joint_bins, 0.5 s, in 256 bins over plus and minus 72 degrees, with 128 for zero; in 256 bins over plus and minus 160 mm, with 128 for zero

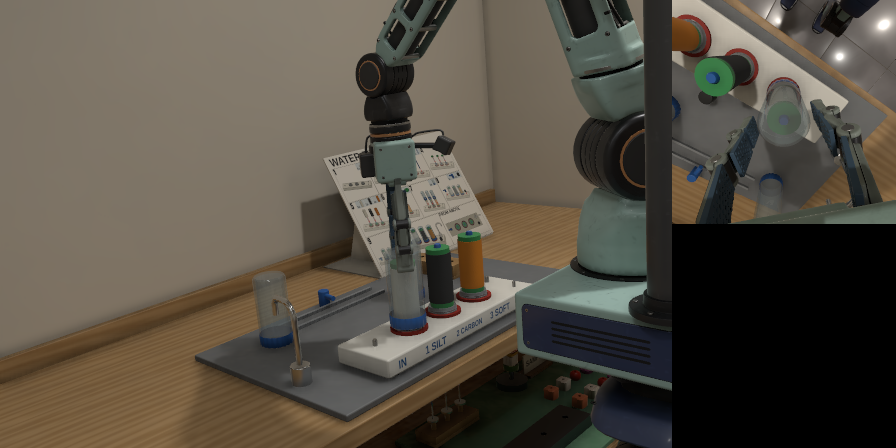R joints -51 11 -45 128 11 45 131, 376 57 1035, 0 0 -100, -74 67 0, 67. Torso joints 418. Base. Camera -392 891 1353, 72 -66 -22, -69 -72 -11

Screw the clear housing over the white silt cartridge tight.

143 126 145 128 122 127 39 124 128 128 128 128
